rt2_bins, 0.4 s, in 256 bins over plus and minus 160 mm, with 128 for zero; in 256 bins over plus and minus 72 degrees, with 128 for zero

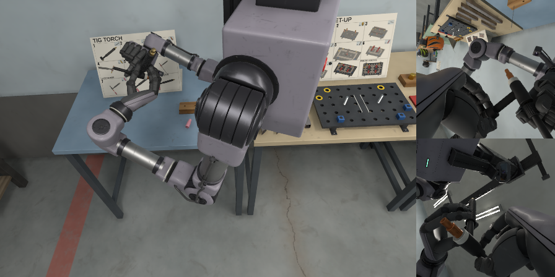R 459 -4 1301, -7 100 4, -43 -7 90, 6, tips 15 31 125, 21 59 126, 5 45 63, -12 43 56, -28 40 51. L 391 4 1322, 27 -80 54, 69 55 47, 14, tips 16 -31 124, 22 -61 126, 5 -60 125, -12 -59 122, -30 -55 109. Base. Camera -70 531 1803, 29 -56 -78, -92 -38 -7

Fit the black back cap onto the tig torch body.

0 128 115 127 128 128 128 206 128 124 128 129 136 128 128 127 136 128 125 135 128 126 134 128 128 128 128 128 128 255 128 128 128 128 128 128 128 128 128 128 128 128 128 128 128 128 128 128
